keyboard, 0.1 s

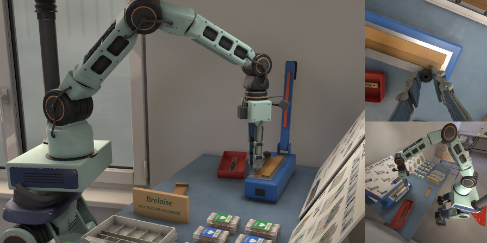R 211 355 1130, 1 100 -1, 17 -1 -99, 24. Base. Camera 463, 0 20 98, 100 1 0

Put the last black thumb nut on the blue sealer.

> f3 s1 x11
